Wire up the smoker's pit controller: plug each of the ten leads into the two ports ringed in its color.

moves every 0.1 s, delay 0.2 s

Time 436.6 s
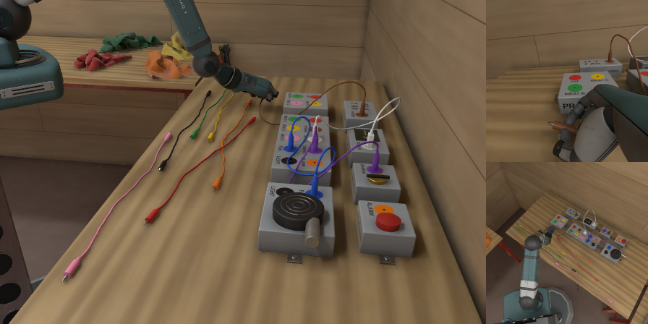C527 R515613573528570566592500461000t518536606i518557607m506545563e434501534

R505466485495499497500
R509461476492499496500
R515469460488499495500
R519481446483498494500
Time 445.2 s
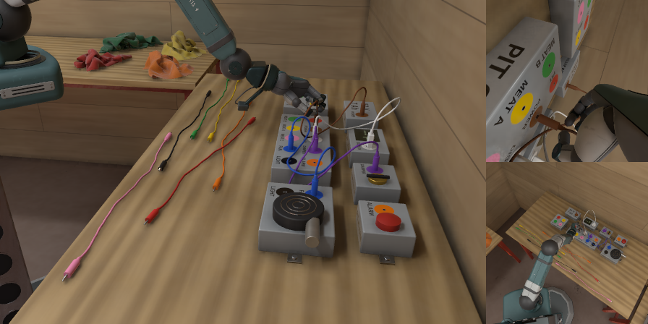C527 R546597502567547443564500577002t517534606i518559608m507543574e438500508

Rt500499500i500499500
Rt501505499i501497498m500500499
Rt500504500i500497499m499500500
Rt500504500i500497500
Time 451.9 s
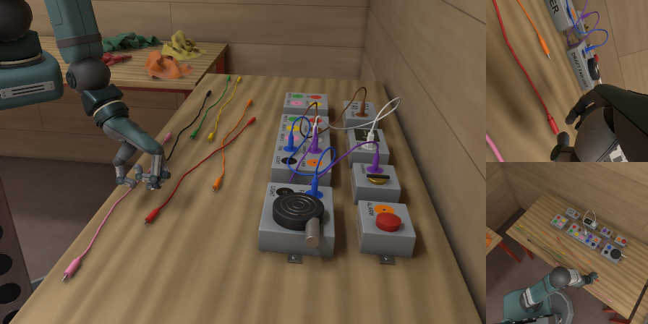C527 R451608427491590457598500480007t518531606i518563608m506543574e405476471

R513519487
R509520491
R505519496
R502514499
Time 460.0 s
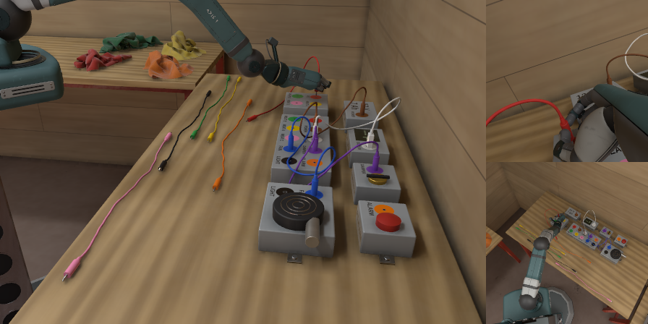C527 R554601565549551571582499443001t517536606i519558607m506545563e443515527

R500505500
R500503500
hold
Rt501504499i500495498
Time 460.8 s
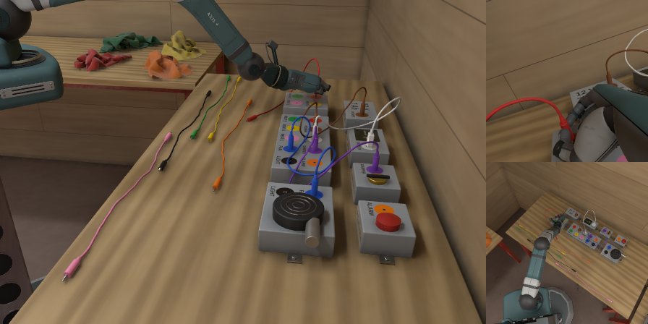C527 R553603565549551571583499444001t518536606i518558608m506545563e443517527

R500502500t501511494i502489494
R500503500t502513493i503487493
R500505500
R499507500i503487492
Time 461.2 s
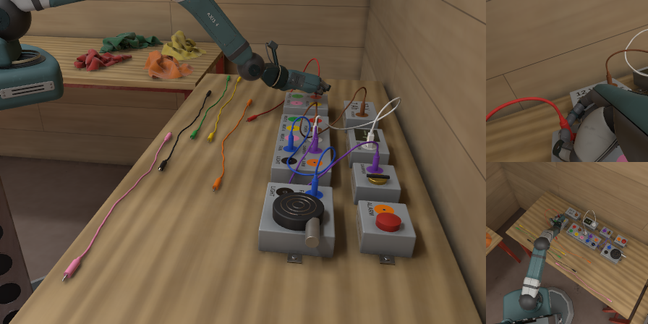C527 R554603565549551571583499444001t518536606i518558607m506545563e443517527

R498508500
R498507500t500513493
R499506500
R499506501
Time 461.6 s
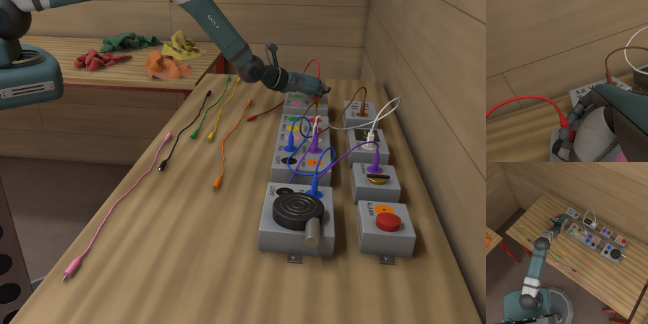C527 R553605565549551571583499444000t520536606i518558608m506545562e444518528

R499506501
R498506500
R497506500
R498507500
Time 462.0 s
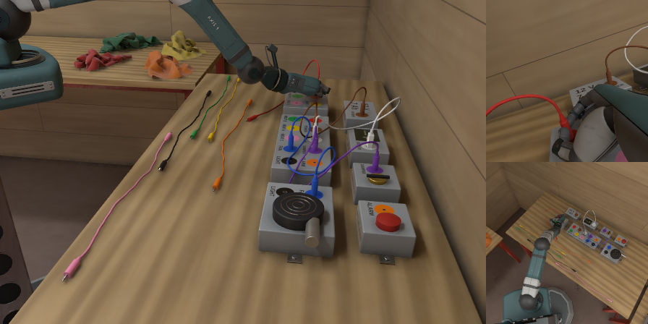C527 R553605565549550571583499444000t520537606i518558608m506545562e444519528

hold
hold
R499504500
R500502500t499509495i502489494
R500501500t500503498i501496498
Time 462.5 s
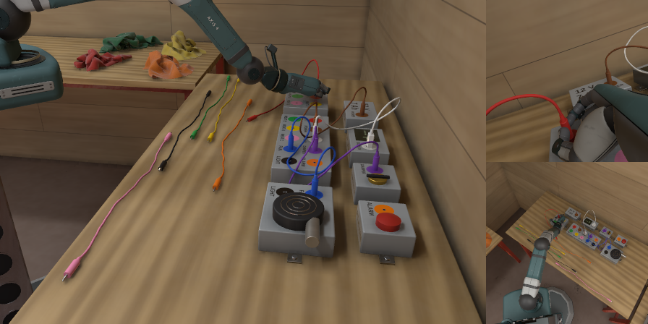C527 R553605565549550571583498444000t520537605i519558608m506545562e444519528

Rt500499500i500501500
Rt500496501i499503500
Rt500495501i499505500
Rt499493502i499506500m500499505
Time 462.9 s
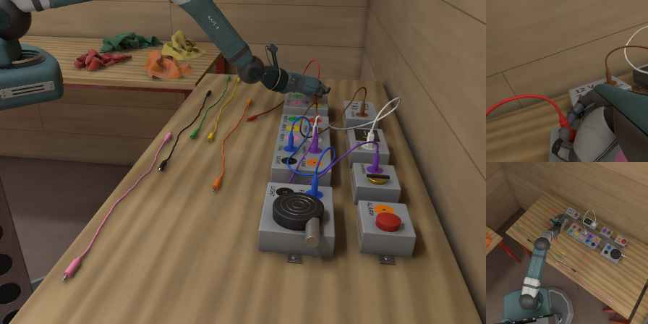C527 R553605565549551571583499444001t520536605i519559608m506545562e444518528

Rt498496500m500498507
Ri500502500m500499508
Rm500500506
R500498500m500500505
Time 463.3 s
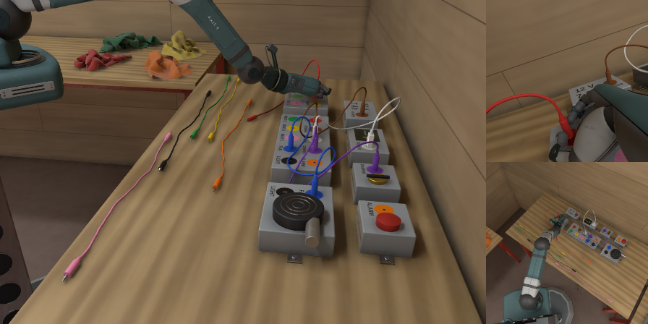C527 R553606565549551571583499444010t519529607i518565608m506544567e444519528

R500496500
hold
hold
R500500500
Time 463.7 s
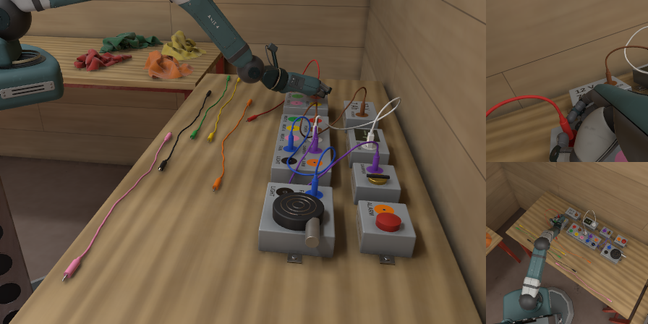C527 R553605565549551571583499444010t518529606i518566608m506543574e443518528

hold
R500499500
R500497499
R501494499501501499500
R502490499502501499500
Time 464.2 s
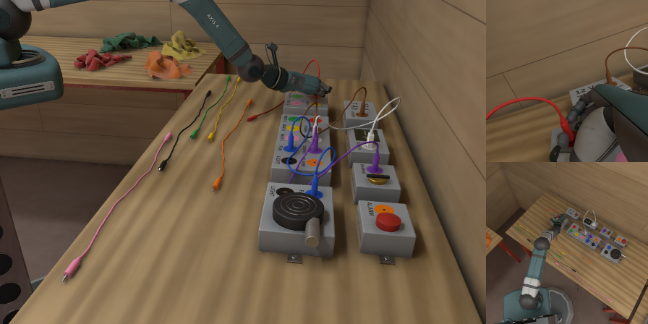C527 R553604565549551571583499444010t518529606i518566608m506543574e443518528

R502489499503501499500
R501490499502501499500
R501493499502501499500
hold
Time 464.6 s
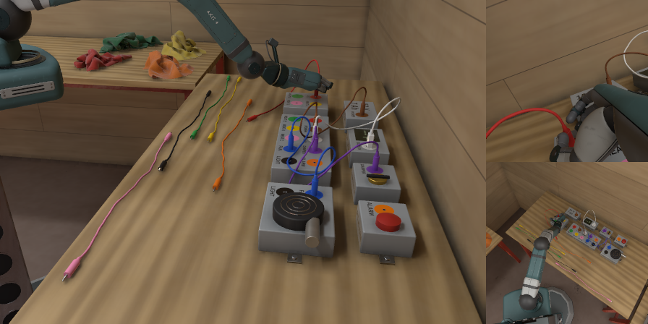C527 R554600565551548572582500442010t518529606i518566608m506543574e443516527

hold
R500500500t499505500i500495500
hold
Ri500495500
Ri500495500
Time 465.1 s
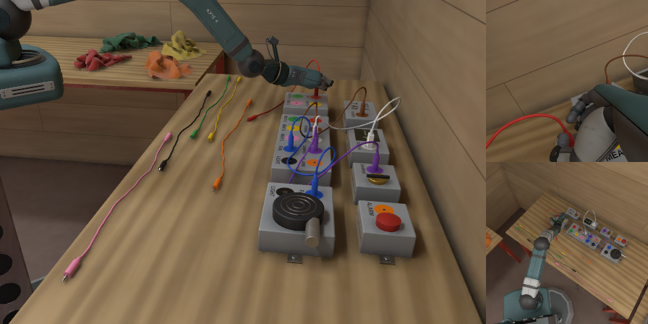C527 R554599564551547572581500442009t518530606i518565608m506543574e443515527

Ri501495500
Rt501501500i501495500
Rt501502500i501495500
Rt500503500i500495499
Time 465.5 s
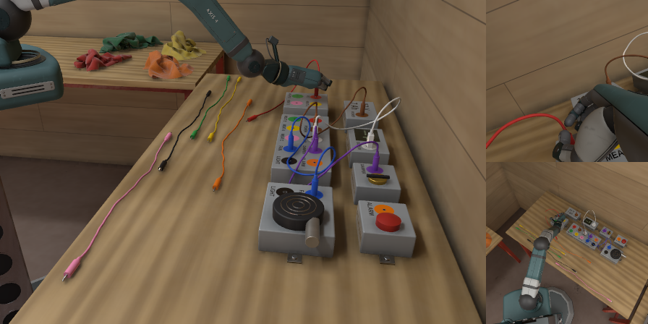C527 R554599564551547572581500442001t517534606i518558608m506543574e443515527

Rt500499500i500499499
Rt500505497i501495496m500500499
Rt501511494i502490494m500500497
Rt502514492i503487492
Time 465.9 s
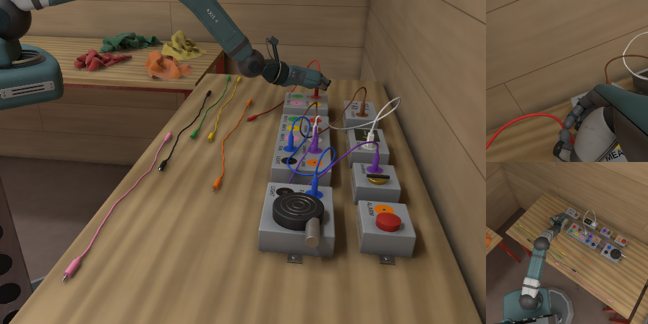C527 R554599564551547572581500442000t518536606i519554608m506543574e443515527

Rm500500497
R500502500t501514492i502487492m500500497
R499504501m500500497
R499506501m500500497
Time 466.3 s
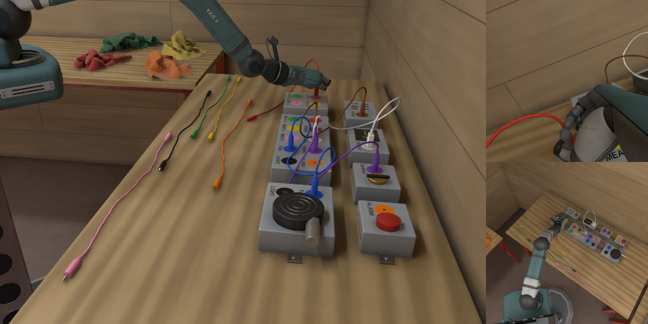C527 R554599565551547572581500442000t518536606i519552607m506543571e443515527

R499508500t501515492m500500497
R499509500
R499509499m500500497
R499510500
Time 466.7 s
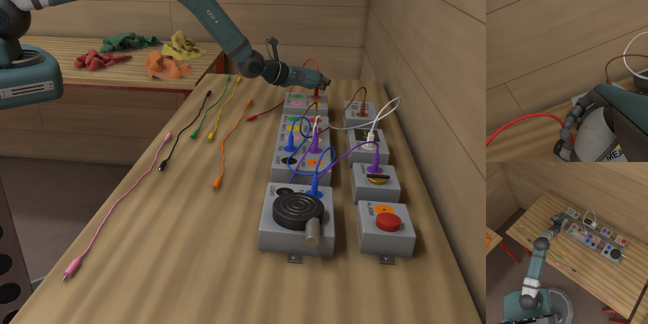C527 R554599565552546572581500442000t518537606i520552607m506544567e443516527

R499510501
R498511501m500501498
R498508500
R498509500
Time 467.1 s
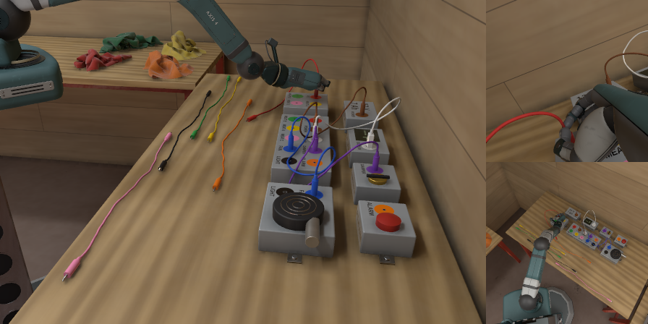C527 R554600565551546572581500442000t518537605i520552607m506544564e443516527

R498510500
hold
hold
R499506500
R500503500t501513493
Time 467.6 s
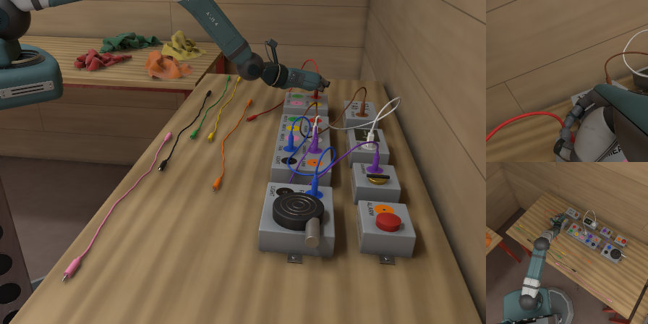C527 R554600565552546572582499442000t518537605i520552607m506545563e443517527

R500502500t500508496i501493495m500500503
Rt500499500i499504499m500499507
Rt499492501i498512500m500500507
Rt499491502i498513501m500500504
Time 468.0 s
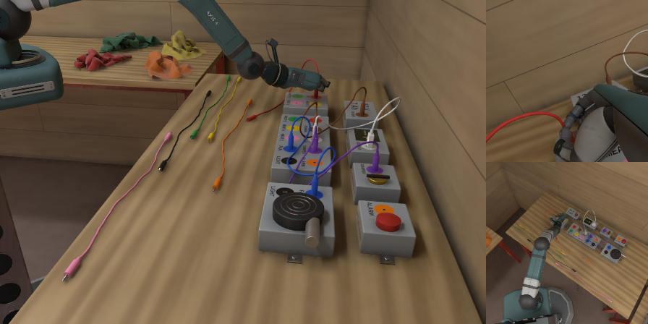C527 R554600565551547572582500442000t518537605i519552607m506544564e443516527

Rt500492501m500500502
Rt500497500i500503500m500500502
Rm500500504
Rm500500504
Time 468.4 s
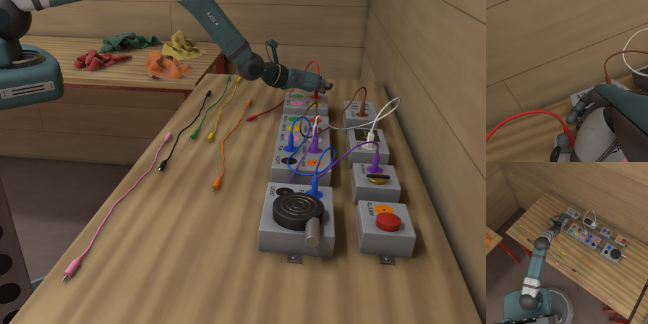C527 R554601565551547572582500442011t518529607i517566608m506544570e443516527

hold
hold
hold
hold
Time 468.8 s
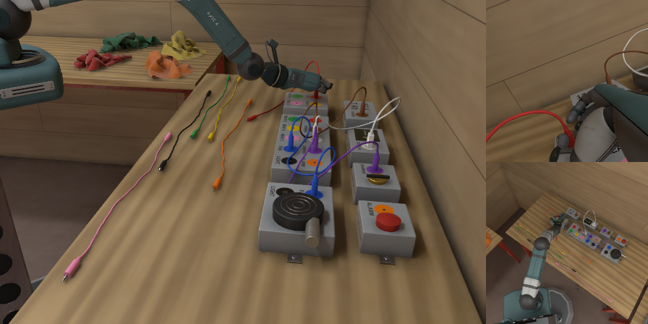C527 R554601565551547572582500442011t518528606i518565608m506544574e443516527

R497496495
R493490490500501500500
R488482486500502500500
R483477483t500498500i500502500
R470477482500501500500
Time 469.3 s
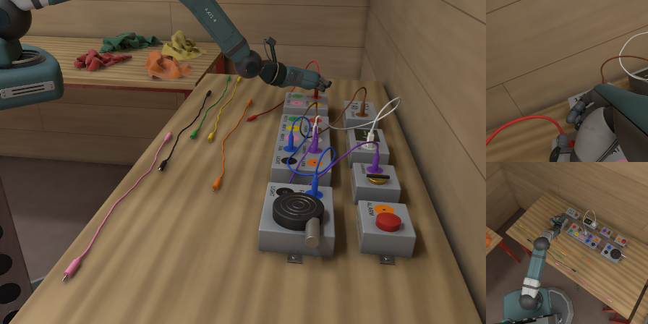C527 R552598562552547572581500441011t518528606i518565608m506544574e442514526

R456480483500501500500
R445483483
R439486480498501501500
R441490471493500502500
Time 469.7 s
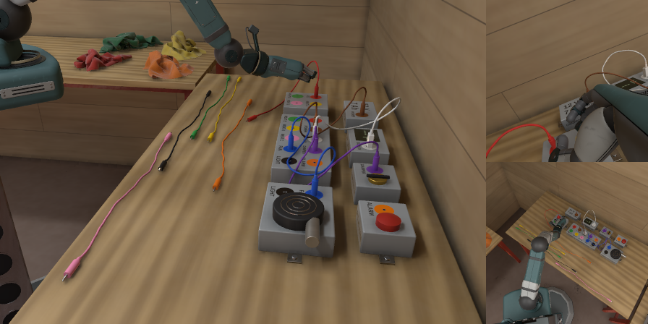C527 R538589554554547570579500439014t518527606i518567608m506544574e436499523

R447495461488500503500
R456500453483500505500
R463504447480500507500
R466505444479500509500
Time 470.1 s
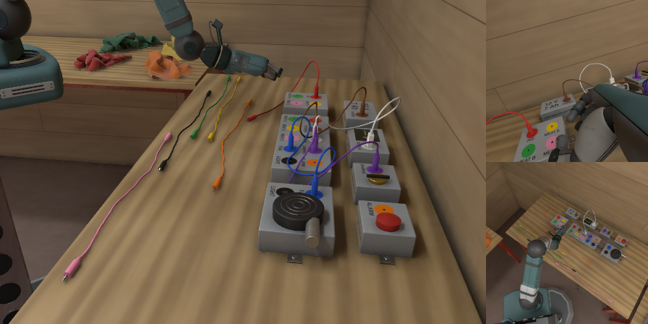C527 R514586539553556563579494439014t518527606i518567608m506544574e425483517

R466505443479499509500
R466505442479499510500
R466506441480499511500
R466506441482500512500
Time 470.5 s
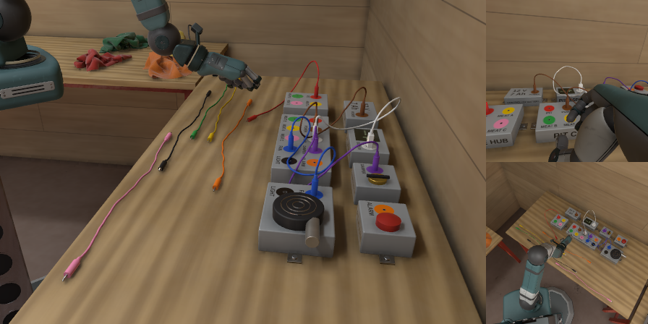C527 R499588516545578543580485442014t518527606i518567608m506544574e416474508

R466506440484500512500
R466506439485501512500
R466505439487502512500
R465506439488502513500
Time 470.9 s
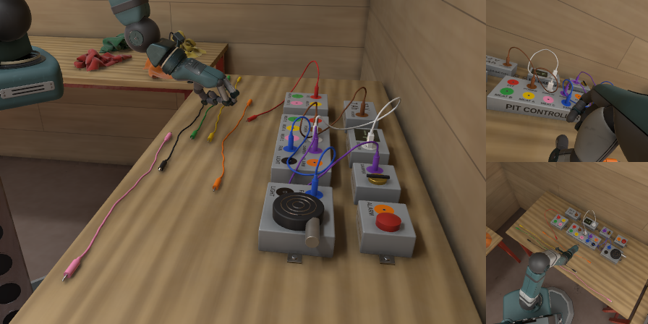C527 R485591491532592522583484446014t518527606i518567608m506544574e408469500

R465505439489502513500
R467505441491502512500
R468505443492502512500
R471505449494501511500
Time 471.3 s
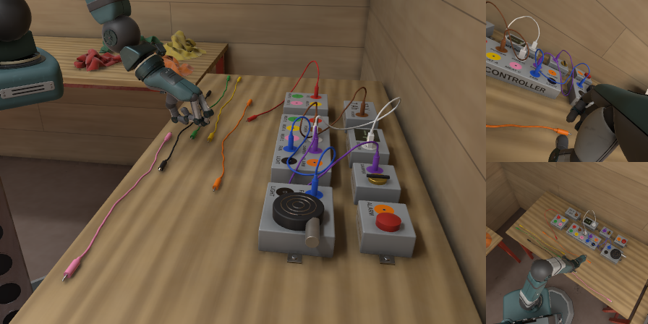C527 R470593466516599506584490446014t518527606i518567608m506544574e401466492

R475504457495501510500
R481503466497501507500
R486502474497500505500
R491501485498500503500
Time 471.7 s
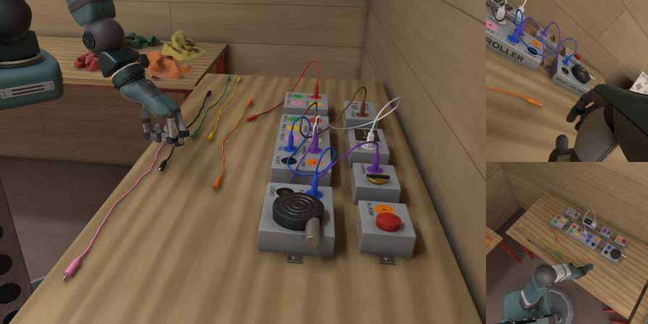C527 R459595447501600498584498445014t518527606i518567608m506544574e397466486

hold
hold
hold
hold
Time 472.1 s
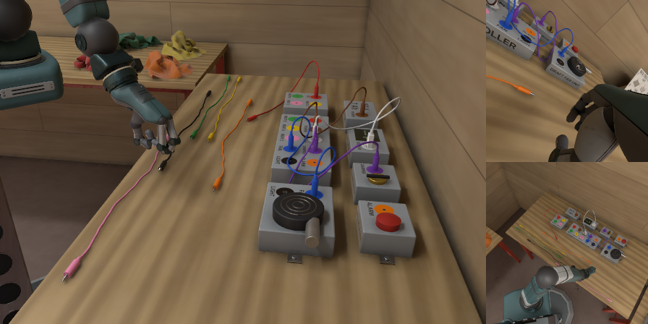C527 R456596442498600496583500445014t518527606i518567608m506544574e396467483

hold
B500500503
B500500512
B500500525
B500500539
